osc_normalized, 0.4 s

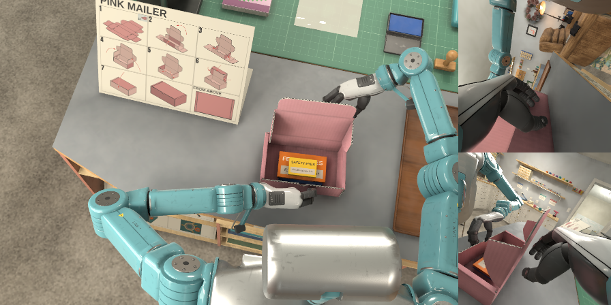R 566 -64 154, -32 23 -92, -4 97 26, 31, tips 15 24 124, 21 69 126, 4 69 125. L 379 3 40, 47 -44 -77, 8 88 -47, 35, tips 15 -22 124, 21 -72 125, 4 -72 126. Base. Camera -30 147 1283, 37 4 -93, 14 -99 1

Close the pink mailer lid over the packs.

[-0.077, 0.009, 0.012, -0.096, -0.014, 0.000, 0.37, 0.000, 0.000, 0.000, 0.000, 0.000, 0.000, 0.000, 0.000, 0.000, 0.000, -0.005, 0.000, 0.000, -0.001, 0.014, 0.33, -0.001, -0.016, 0.002, 0.000, 0.007, -0.001, 0.000, 0.013, -0.001, 0.000, 0.000, 0.000]
